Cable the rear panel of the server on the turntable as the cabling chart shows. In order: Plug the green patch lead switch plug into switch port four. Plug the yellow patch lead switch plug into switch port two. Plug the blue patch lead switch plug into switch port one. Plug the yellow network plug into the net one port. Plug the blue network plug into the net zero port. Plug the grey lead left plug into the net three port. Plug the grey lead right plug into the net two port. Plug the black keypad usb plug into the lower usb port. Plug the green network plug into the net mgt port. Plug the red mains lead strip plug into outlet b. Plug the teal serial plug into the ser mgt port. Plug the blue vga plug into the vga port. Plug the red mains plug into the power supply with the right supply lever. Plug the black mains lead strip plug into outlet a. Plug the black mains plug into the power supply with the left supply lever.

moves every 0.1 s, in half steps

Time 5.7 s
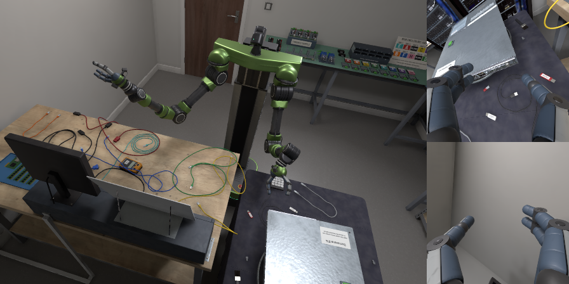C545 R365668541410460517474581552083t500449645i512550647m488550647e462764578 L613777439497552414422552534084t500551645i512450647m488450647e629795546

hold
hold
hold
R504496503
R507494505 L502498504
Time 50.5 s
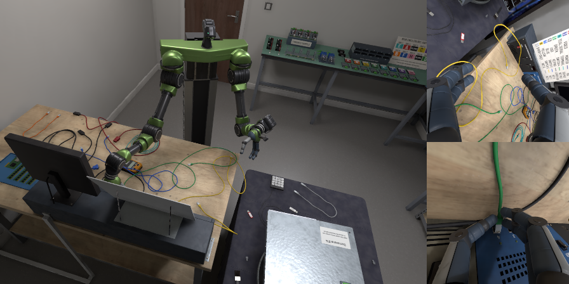C545 R398804436531591472594474522005t500491643i512513646m488513647e427769534 L570751483467563430430434474084t500551645i512450647m488450647e579791581

R498502502501516496500
R502500502503522496500
R504498500508524497500
R504496500510520503500
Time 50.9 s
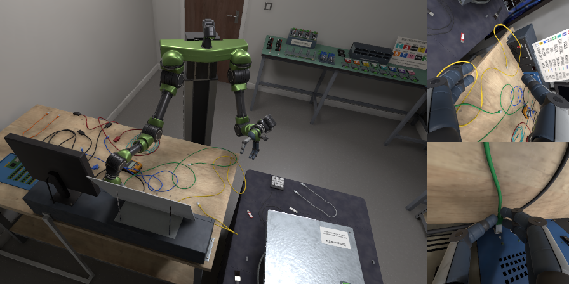C545 R398804436530591471595472511005t500491643i512512646m488513647e428769534 L570751483467563430430434474084t500551645i512450647m488450647e579791581

R504496498511516509500
R504496498512512513500
R503496496514510512500
R501496496516508512500
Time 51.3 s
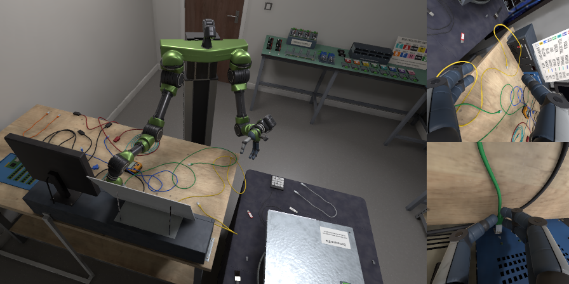C545 R399804436523594475597477503005t500491643i512513646m488513647e429767531 L570751483467563430430434474084t500551645i512450647m488450647e579791581

R501496494517506510500
R499494494520504500500
R497492492519502490500
R497490492516502484500
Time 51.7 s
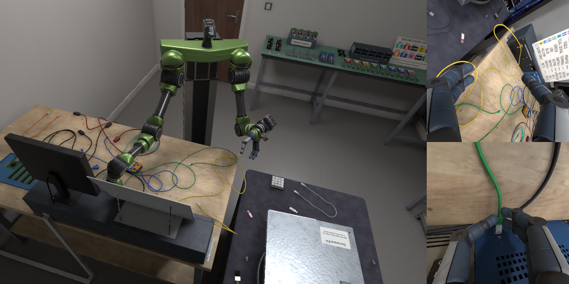C545 R399803436523596485597476499005t500491643i512513646m488513647e429760527 L570751483467563430430434474084t500551645i512450647m488450647e579791581

R497492494510502485500
hold
R500496496
hold
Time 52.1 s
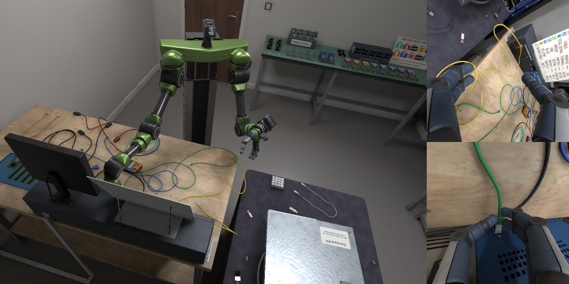C545 R399802436528595488596471498005t500491643i512513646m488513647e427755524 L570751483467563430430434474084t500551645i512450647m488450647e579791581

hold
R500498498
R500498502
R503498506
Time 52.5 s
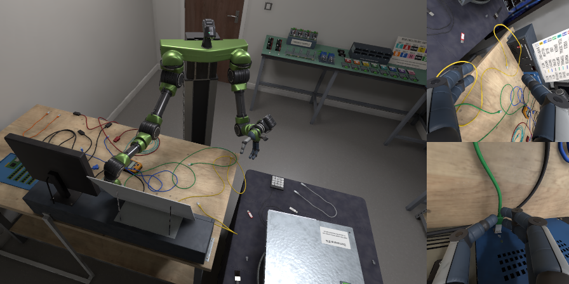C545 R399802436529595488596471498005t500491643i512513646m488513647e427755524 L570751483467563430430434474084t500551645i512450647m488450647e579791581

R503498508498498500500
R501500510492494501500
R499502510484486500500
R498504512478482501500t500511495i500490495m500485494
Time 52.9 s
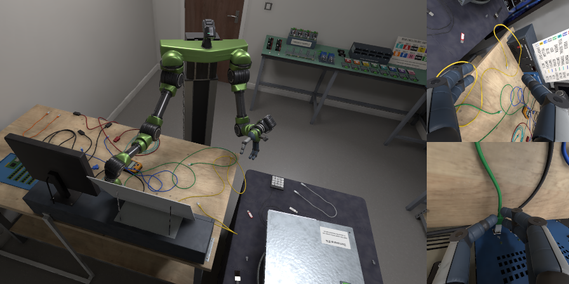C545 R399803437529594485596471503005t500491643i512513646m488513647e428759526 L570751483467563430430434473084t500551645i512450647m488450647e579791581

R497504510474480501500t500510496i500490496
R497504510472478501500
R497504508474478501500t500511495m500486494
R497502506480484500500
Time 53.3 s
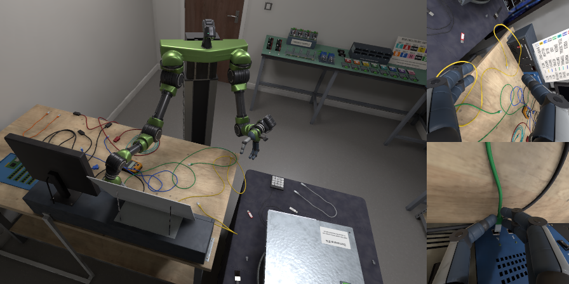C545 R399804438531592475595473518005t500490644i512513646m488513647e428768533 L570751483467563430429434474084t500551645i512450647m488450647e579791581

hold
hold
hold
hold
R500496504502500502500
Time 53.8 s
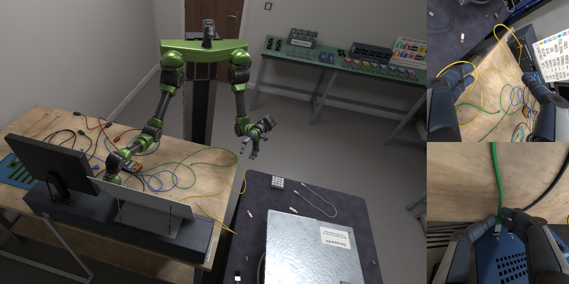C545 R398804438531591473594474522005t500490644i512513646m488513647e427770535 L570751483467563430429434474084t500551645i512450647m488450647e579791581

R499494506506500501500
hold
R501496506504498501500
hold
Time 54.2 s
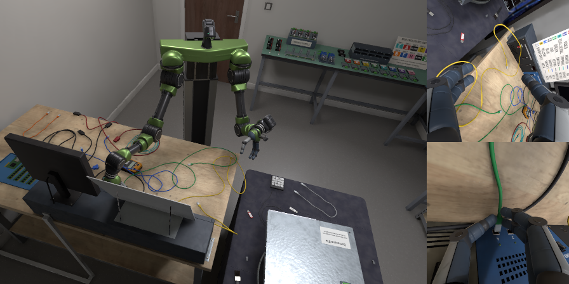C545 R398804438531592475594474521005t500490644i512513646m488513647e427769535 L570751483467563430429434474084t500551645i512450647m488450647e579791581

hold
hold
R502492500500502504500
R502490500501504506500
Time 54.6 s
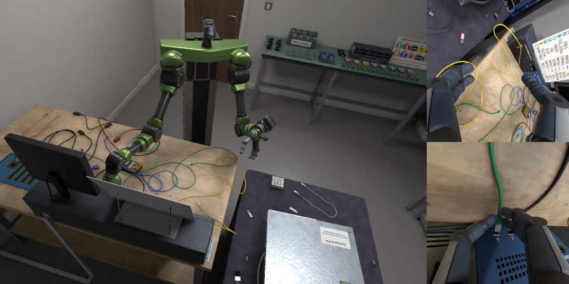C545 R398803438530592476594475521005t500490644i512513646m488513647e427769534 L570751483467563430429434474084t500551645i512450647m488450647e579791581

R501492496499504506500
R503496496
R503500496
R501500496500500502500
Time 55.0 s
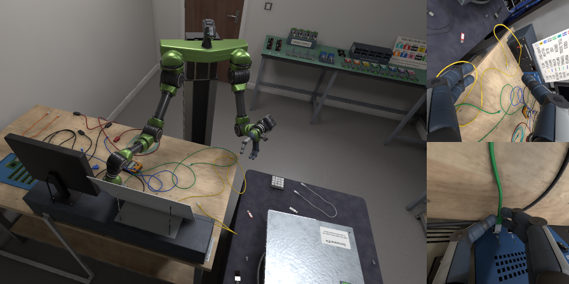C545 R398803437528593475595477520005t500490644i512513646m488513647e428769534 L570751483467563430429434474084t500551645i512450647m488450647e579791581

R502500498
hold
hold
hold
R502500502
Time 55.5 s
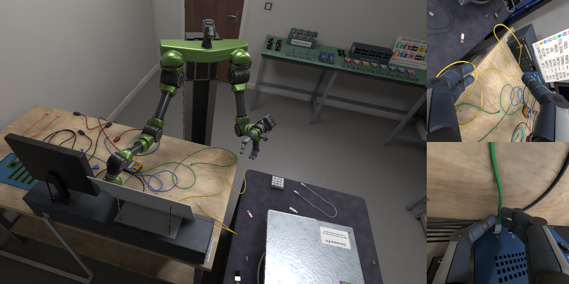C545 R398803437527593475595478520005t500490644i512513646m488513647e428769533 L570751483467563430429434474084t500551645i512450647m488450647e579791581

R502500500
hold
hold
hold
R500498500
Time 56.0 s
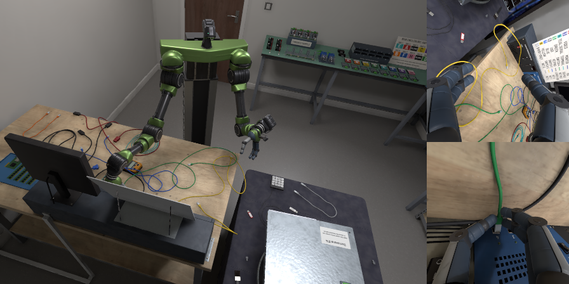C545 R399804437527593475595478520005t500490644i512513646m488513647e429769533 L570751483467563430429434474084t500551645i512450647m488450647e579791581

R502498500
hold
R502498500t500512494i500489495m500485494
Rt500514493i500487495m500483493
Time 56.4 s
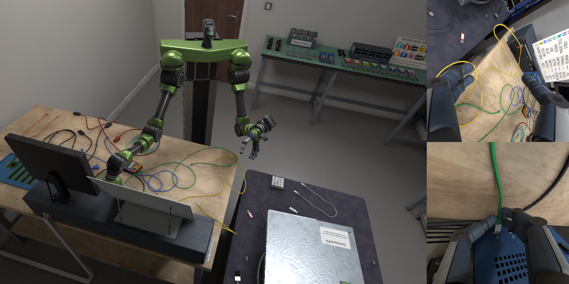C545 R399804437527593475595478520005t500490644i512513646m488513647e429768533 L570751483467563430429434474084t500551645i512450647m488450647e579791581

Rt500516492i500486494m500482492
Rt500517492i500485494m500481492
hold
hold
R498498500
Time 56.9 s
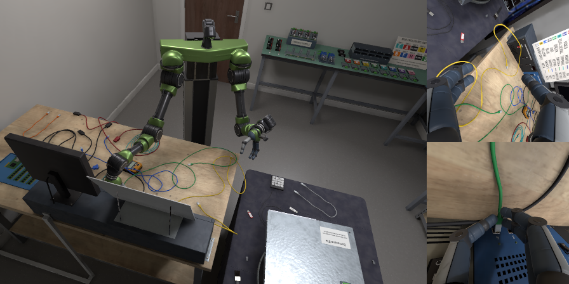C545 R399804436527593475595478520005t500491643i512512646m488513647e429768533 L570751483467563430429434474084t500551645i512450647m488450647e579791581

R498498502
R496498502
R496500502500502500500
R498500502500508498500
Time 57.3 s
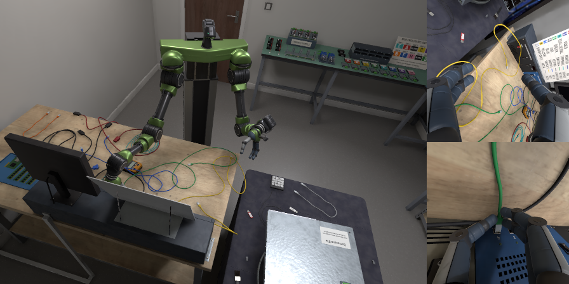C545 R398804437527593475595477520005t500491643i512512646m488513647e428768533 L570751483467563430430434474084t500551645i512450647m488450647e579791581

R500500502500516496500
hold
R500500500500510498500
hold
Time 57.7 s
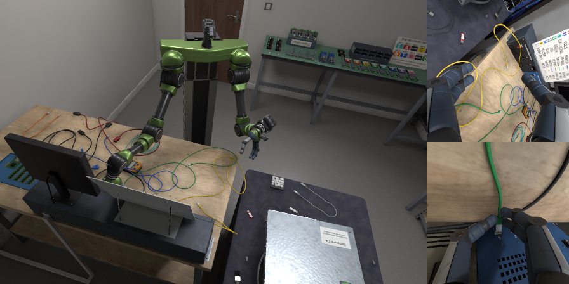C545 R398804437527593473596476514005t500491643i512512646m488513647e428768533 L570751483467563430430434474084t500551645i512450647m488450647e579791581

hold
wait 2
R498500502
R498500502500504500500
R498500502500508502500
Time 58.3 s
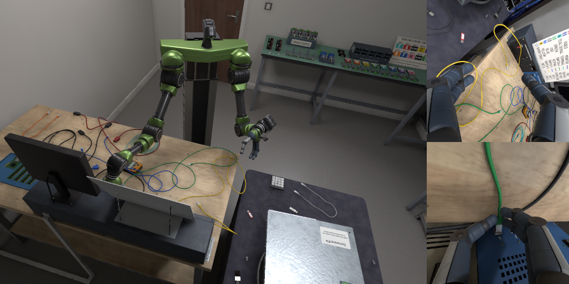C545 R398804437527592473596476512004t500491643i512512646m488513647e428768533 L570751483467563430430434474084t500551645i512450647m488450647e579791581

R498498502500510502500
R500498502502510502500
hold
hold
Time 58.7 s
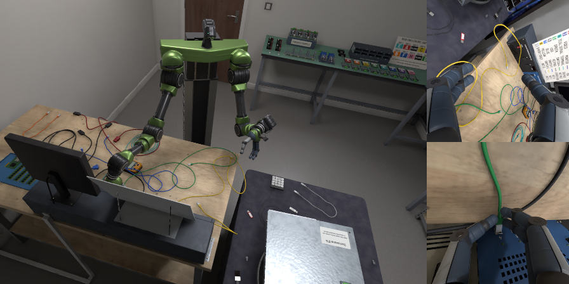C545 R398804437525593473597476508004t500491643i512513646m488514648e429768533 L570751483467563430430434474084t500551645i512450647m488450647e579791581

hold
hold
R500500502500506502500
R502500500500512502500
R504498500502514504500
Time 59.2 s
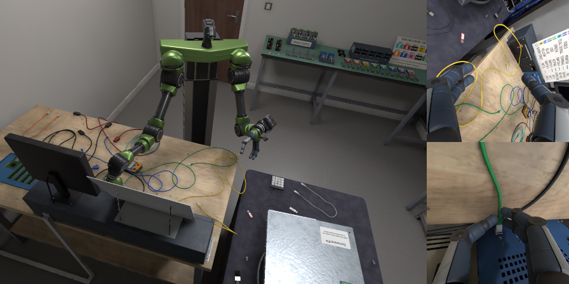C545 R399804437524593472597477506004t500492643i512513646m488514648e429768533 L570751483467563430430434474084t500551645i512450647m488450647e579791581

R504496500507514505500
R504496500511512507500
R502496498515510506500
R500496498514506500500
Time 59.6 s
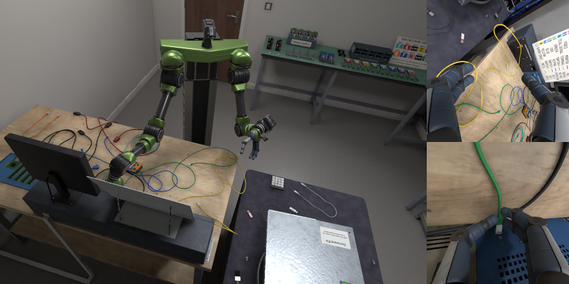C545 R399804436519595475598480498004t500492643i512513646m488514648e431766531 L570751483467563430430434474084t500551645i512450647m488450647e579791581

R498496498513502492500
R498496498511502489500
R498496498511500489500
R498494498511500493500
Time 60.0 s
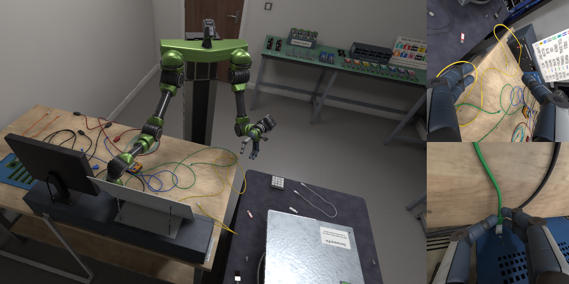C545 R399803436523595481597476496004t500492643i512513647m488514648e429761527 L570751483467563430430434474084t500551645i512450647m488450647e579791581

R500494498510498499500
R500494498508498503500
R502496498507498505500
hold
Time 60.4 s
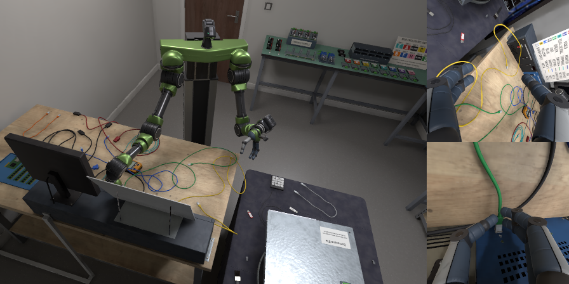C545 R399803436524596486597475496004t500492643i512513647m488514648e429757525 L570751483467563430430434474084t500551645i512450647m488450647e579791581

hold
hold
hold
R500496500501500496500
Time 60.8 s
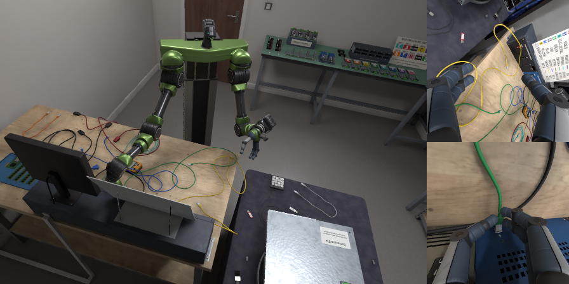C545 R399803436523597487597477496004t500491643i512513647m488513648e429756524 L570751483467563430430434474084t500551645i512450647m488450647e579791581

R500494500503500494500
R502494498505500495500
R504494498506502501500
R504496500504500503500t500514493i500486494m500482492
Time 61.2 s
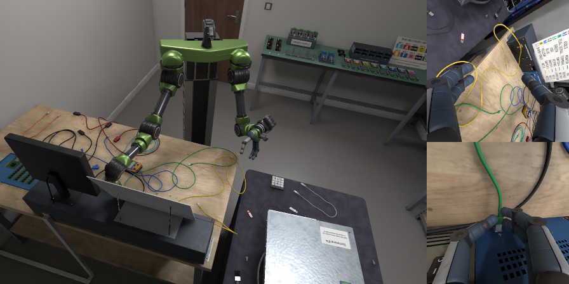C545 R399802435525596489597475495004t500491643i512513647m488513648e428753523 L570751483467563430429434474084t500551645i512450647m488450647e579791581

R502496500500500502500t500515492i500485493m500481491
R502498500498498498500t500516492m500480491
Rt500514493i500487494m500482492
Rt500512495i500489496m500484494
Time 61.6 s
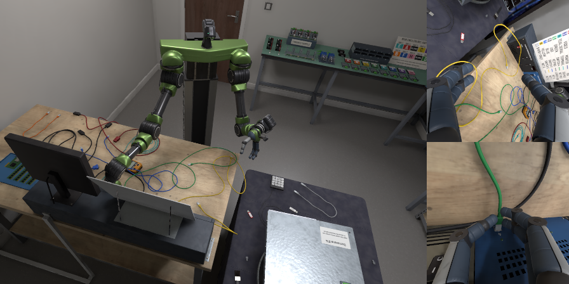C545 R399802435525596490597475495005t500491643i512513646m488513647e428753522 L570751483467563430429434474084t500551645i512450647m488450647e579791581

Rt500514494i500487495m500483493
Rt500516492i500485493m500481491
Rt500517491m500480491
hold
R500498500
R500498498
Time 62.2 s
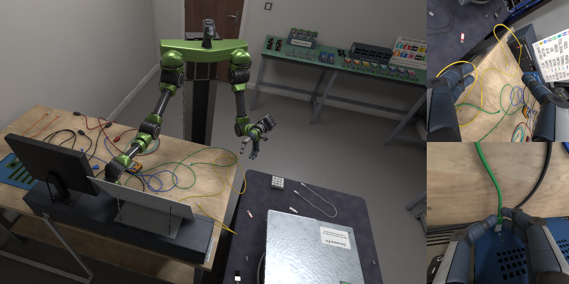C545 R399802435525596490597474495004t500491643i512513646m488513647e428752522 L570751483467563430429434474084t500551645i512450647m488450647e579791581

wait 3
R502498500
hold
hold
R500498502
hold
hold
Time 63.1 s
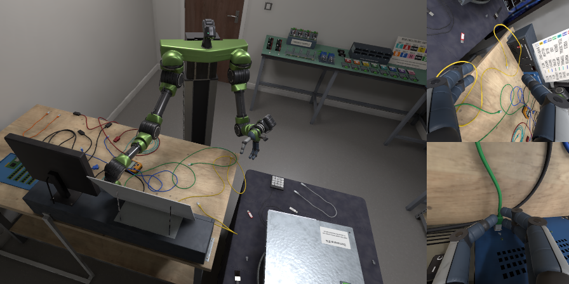C545 R399802435525596490597474496004t500491643i512512646m488513647e428752522 L570751483467563430430434474084t500551645i512450647m488450647e579791581

hold
Rt500515493i500486494m500482492
Rt500507497i500492497m500489495
Rt500495501i500501499m500500498
Rt500490502i500506500m500505499
Rt500489502i500506500m500506499
Ri500506501m500505500
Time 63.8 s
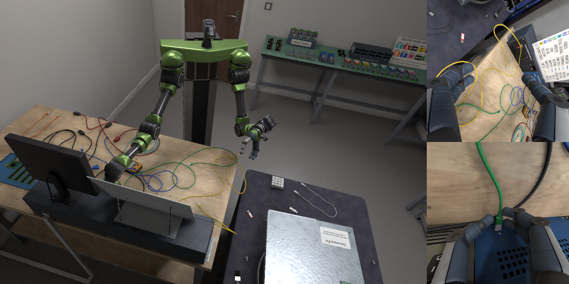C545 R399802434525596489597474496017t500483645i512517646m488517646e428752522 L570751483467563430430434474084t500551645i512450647m488450647e579791581

Rt500497500m500502500
Ri500501500
Rt500501500i500499500
hold
R503498506498496502500
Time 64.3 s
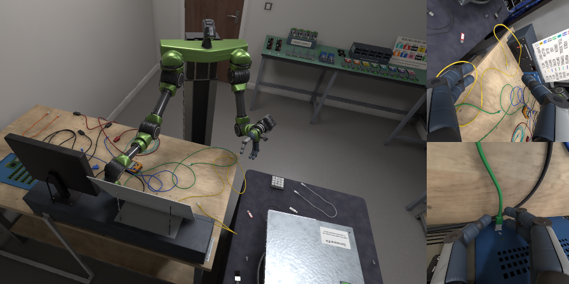C545 R399802434525596489597474496022t500480645i512519647m488519646e428752522 L570751483467563430429434474084t500551645i512450647m488450647e579791581

R505498511495488511500
R510498517492480519500
R511498523489470526500
R511498525488464530500
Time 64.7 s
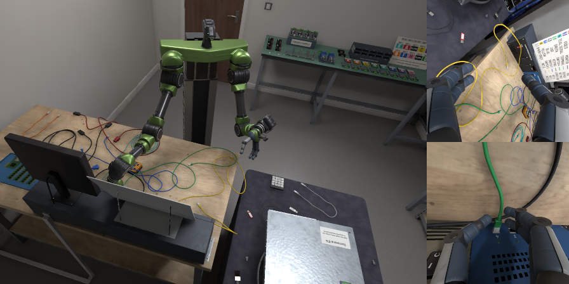C545 R400802436517598488598484508021t500480645i512519647m488519646e431760526 L570751483467563430429434474084t500551645i512450647m488450647e579791581

R509498523486460532500
R509498521486460534500
R508498519484458534500
R508500519486460532500
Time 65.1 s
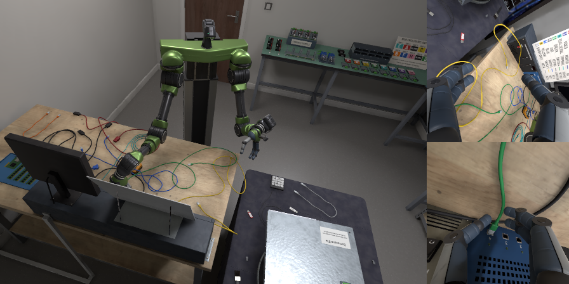C545 R401803439503598482595503530021t500480645i512519647m488519646e436772534 L570751483467563430429434474084t500551645i512450647m488450647e579791581

R506500517487466528500
R504500514491476521500
R503498508494486513500
hold
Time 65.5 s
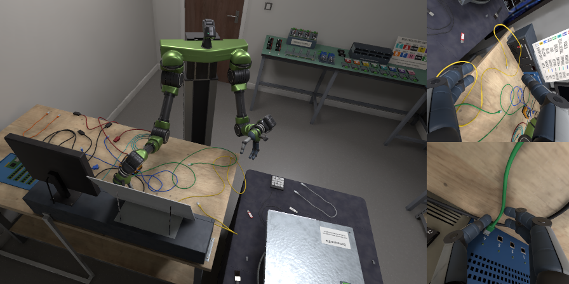C545 R401803441494597477590515542021t500480645i512519647m488519646e439779541 L570751483467563430430434474084t500551645i512450647m488450647e579791581

hold
hold
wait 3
R498500502
hold
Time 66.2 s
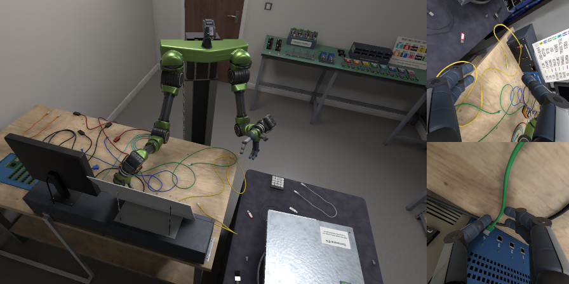C545 R401803441494597476589516542021t500480645i512519647m488519646e439780541 L570751483467563430430434474084t500551645i512450647m488450647e579791581

hold
hold
Rt500504500i500507500m500494500
Rt500512500i500509500m500483496
Rt500511499m500483495
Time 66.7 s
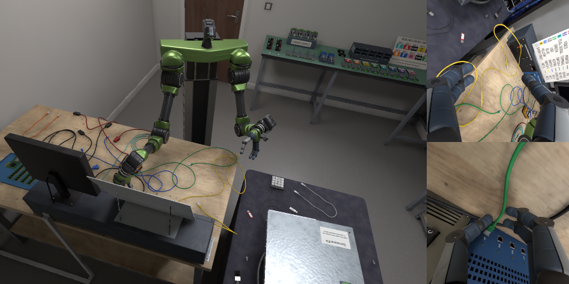C545 R401803441494597476589516542016t500485646i512524647m488513646e439780541 L570751483467563430430434474084t500551645i512450647m488450647e579791581

hold
hold
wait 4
R500498500
R500498496
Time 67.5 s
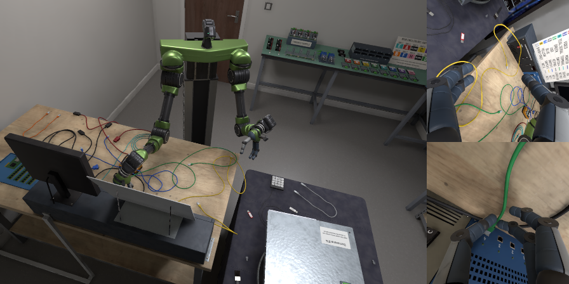C545 R401803441494597477589516542010t500490645i512528647m488505644e439780541 L570751483467563430430434474084t500551645i512450647m488450647e579791581

R499496492
R497496490
R497498490
R497498490
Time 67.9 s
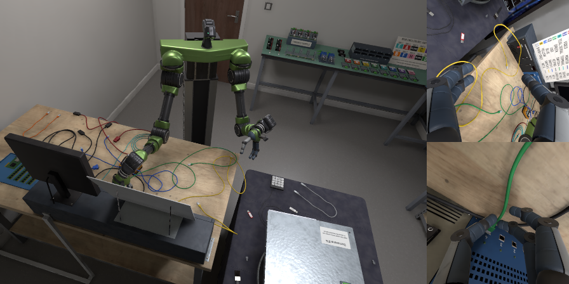C545 R400803439494597477589516542009t500490645i512528647m488505643e438778540 L570751483467563430430434474084t500551645i512450647m488450647e579791581

R497498490
R499498490
R499498492t500502500
R499500492t500502500
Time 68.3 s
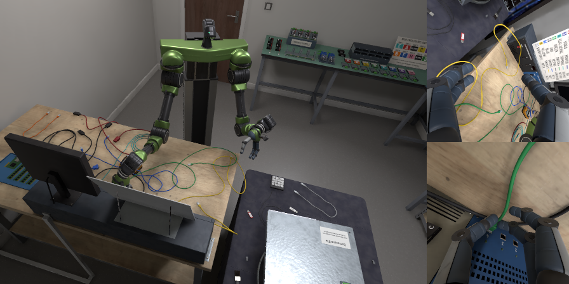C545 R400803438494597477589516542008t500492645i512528647m488506643e438777539 L570751483467563430430434474084t500551645i512450647m488450647e579791581

Rt500502500
Rt500502500
R499500494m500491497
Rt500501500m500486494
Rt500499500m500483493
Rm500482492
Rt500499499m500481490
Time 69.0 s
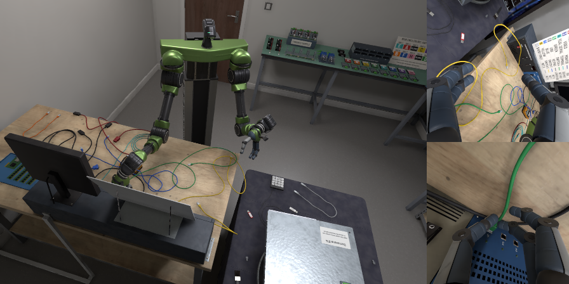C545 R400803438494597477589516542007t500492645i512528647m488506644e438777538 L570751483467563430430434474084t500551645i512450647m488450647e579790581

R500500498t500500499m500480489
R500500502t500501499m500480488
R501498506
R501498506
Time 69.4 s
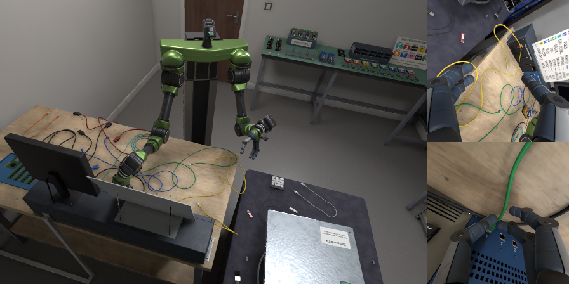C545 R400803438494597477589516542008t500490645i512528647m488503643e438778539 L570751483467563430430434474084t500551645i512450647m488450647e579790581

R501498508t500504500m500496498
Rt500507500
Rt500505500m500497498
Rt500502499m500496498
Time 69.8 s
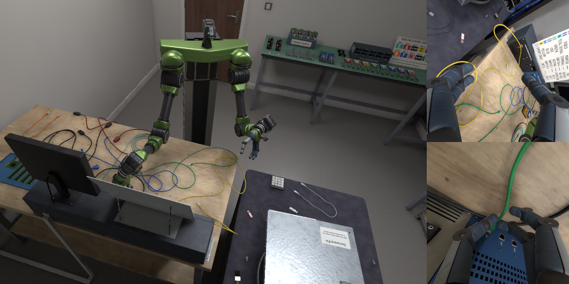C545 R400803439494597476589516542007t500492646i512528647m488505644e438778540 L570751483467563430430434474084t500551645i512450647m488450647e579791581

Rm500496498
Rt500501499
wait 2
Rt500490500i500489500m500514503
R500500502t500488500m500517504
Rt500488500m500518504
